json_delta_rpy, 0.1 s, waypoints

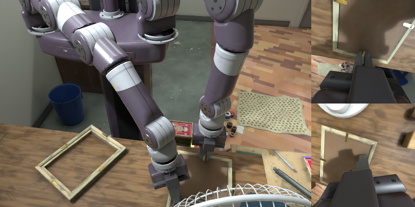R 442 298 37, 19 25 -95, 40 -91 -16, 0. L 283 377 33, 0 0 -100, 3 -100 0, 9. Camera 778 300 684, -74 -12 -67, -16 99 -1

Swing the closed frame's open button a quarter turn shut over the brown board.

{"right": {"position": {"x": -1.3, "y": -1.4, "z": -8.3}, "rotation": {"roll": -0.9, "pitch": 0.4, "yaw": -0.5}}, "left": {"position": {"x": 1.8, "y": 1.1, "z": -1.9}, "rotation": {"roll": 0.4, "pitch": -0.4, "yaw": -0.6}, "grip": 0.09}}
